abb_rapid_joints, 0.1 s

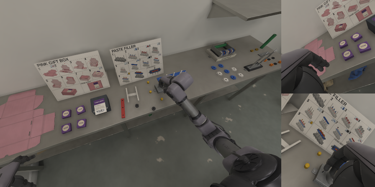R joints 5 30 120 18 -88 27, 483 -401 166, 0 1 -100, 97 -25 0, 39, tips 15 20 124, 23 74 126, 5 74 126, -11 40 66, -27 38 60. L joints 2 39 134 31 -92 26, 443 358 216, 0 0 -100, -100 0 0, 96, tips 15 12 123, 26 -105 124, 5 -106 125, -16 -106 122, -40 -102 103. Torso joints 526. Base. Head -34 58. Camera 217 -39 775, 44 -30 -85, -56 -83 0
T_ROB_R: MoveAbsJ [5.4,30.5,120.2,18.1,-87.9,27.2], vmax, fine, tool0;
T_ROB_R: g_MoveTo 38.9;
T_ROB_R: Set_thumb [15.3,20.4,124.4];
T_ROB_R: Set_index [22.9,74.3,125.5];
T_ROB_R: Set_middle [5.0,74.3,125.5];
T_ROB_R: Set_ring [-11.3,40.1,65.9];
T_ROB_R: Set_little [-27.1,37.7,59.5];
T_ROB_L: MoveAbsJ [2.4,39.1,134.5,31.3,-92.4,26.2], vmax, fine, tool0;
T_ROB_L: g_MoveTo 96.0;
T_ROB_L: Set_thumb [15.0,12.0,123.1];
T_ROB_L: Set_index [25.9,-105.4,124.4];
T_ROB_L: Set_middle [5.0,-106.2,125.3];
T_ROB_L: Set_ring [-16.1,-106.3,121.7];
T_ROB_L: Set_little [-39.7,-102.0,103.2];
Set_torso [526.4];
Set_base [0.0,0.0,0.0];
Set_head [-33.9,57.9];

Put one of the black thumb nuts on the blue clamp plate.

T_ROB_R: MoveAbsJ [2.7,16.0,121.7,5.0,-88.6,20.3], vmax, fine, tool0;
T_ROB_R: g_MoveTo 40.6;
T_ROB_R: Set_thumb [15.4,19.7,124.8];
T_ROB_R: Set_index [22.6,74.7,125.6];
T_ROB_R: Set_middle [5.0,74.7,125.6];
T_ROB_R: Set_ring [-11.3,40.0,65.3];
T_ROB_R: Set_little [-27.1,37.7,59.7];
T_ROB_L: MoveAbsJ [2.4,39.1,134.5,31.3,-92.4,26.3], vmax, fine, tool0;
